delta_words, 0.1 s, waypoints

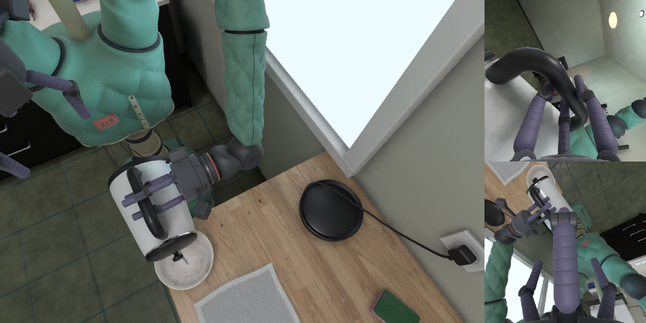R -258 311 196, 0 100 0, -88 0 -47, 102. L -206 520 168, -88 0 -47, 5 -99 -9, 33. Camera 802, 0 89 45, 100 -1 0

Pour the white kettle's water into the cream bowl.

R right 1 away 1 tipaway 0 L right 9 up 7 near 15 tipaway 3 tipleft 1 close 33
